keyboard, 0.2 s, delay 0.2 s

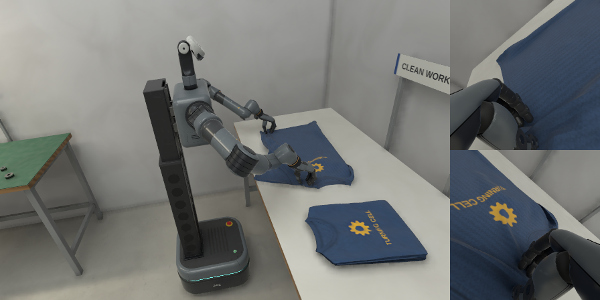R 301 837 1060, 1 100 1, 98 -1 18, 22, tips 16 26 124, 25 65 124, 6 63 125, -14 59 121. L 209 837 1615, 2 100 1, -99 2 -17, 19, tips 17 -26 124, 25 -61 125, 6 -63 125, -14 -62 121. Base. Camera 1655, -5 51 86, 99 11 0

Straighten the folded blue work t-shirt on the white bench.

R> d2 r1 x17 thumb 1 4 0 index -1 -5 0 middle 0 -4 0 ring 0 -5 0 L> d3 r1 w1 x16 thumb 0 -2 0 index 0 4 0 middle 0 3 0 ring 0 3 0
